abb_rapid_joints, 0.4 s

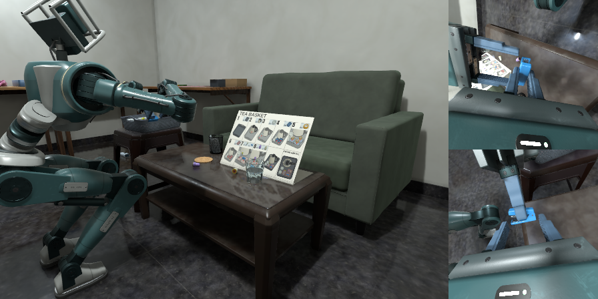R joints 71 43 -67 116 -82 62 -23, 401 -15 646, 0 71 -71, 100 0 0, 63. L joints 77 45 -76 116 101 -57 65, 401 18 640, 0 -71 -71, 0 71 -71, 17. Torso joints 18. Base. Camera -270 -1166 817, 69 67 -26, 70 -72 -1
T_ROB_R: MoveAbsJ [70.7,43.0,-67.2,115.9,-82.1,62.3,-22.9], vmax, fine, tool0;
T_ROB_R: g_MoveTo 62.6;
T_ROB_L: MoveAbsJ [77.0,45.3,-75.8,116.0,101.5,-56.7,65.0], vmax, fine, tool0;
T_ROB_L: g_MoveTo 17.4;
Set_torso [18.5];
Set_base [0.0,0.0,0.0];

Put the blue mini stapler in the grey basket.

T_ROB_R: MoveAbsJ [71.7,50.4,-69.6,122.0,-94.7,62.4,-2.3], vmax, fine, tool0;
T_ROB_R: g_MoveTo 57.2;
T_ROB_L: MoveAbsJ [77.1,46.2,-75.8,116.3,101.2,-56.8,65.6], vmax, fine, tool0;
T_ROB_L: g_MoveTo 14.9;
